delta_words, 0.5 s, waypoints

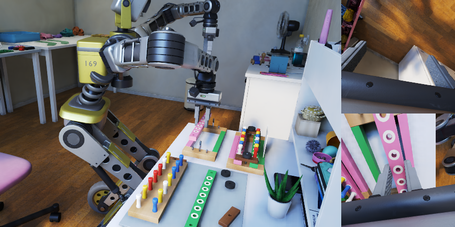R 131 367 903, 0 100 -1, -94 0 33, 23. L 186 175 1342, 0 100 0, -2 0 100, 110. Base. Camera 448, 2 35 94, 100 -5 0

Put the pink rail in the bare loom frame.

R right 4 down 11 away 16 tipaway 0 close 23 L right 0 B500500500
